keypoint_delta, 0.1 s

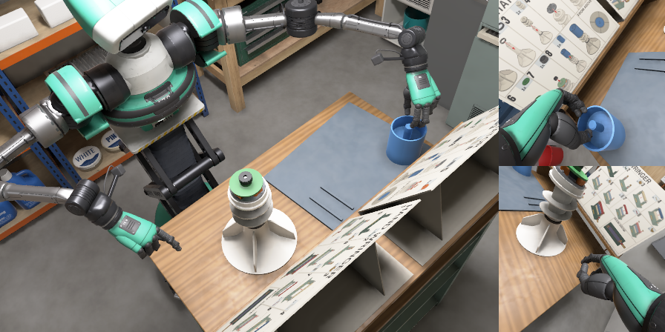R -353 932 492, 0 100 0, 93 0 -36, 0, tips 33 78 94, 29 110 121, 5 41 64, -10 38 59, -22 38 55. L 346 933 849, 0 100 1, -24 -1 97, 32, tips 15 -23 125, 24 -70 126, 6 -71 126, -10 -41 66, -21 -39 59. Base. Camera 1964, -10 79 61, 99 12 0

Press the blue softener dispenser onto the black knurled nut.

R500500500t500500500i500499501m500500500r500500500l500500500 L497523502504501497503501506t500499499i500500500m500500500r500500500l500500500 B500500500
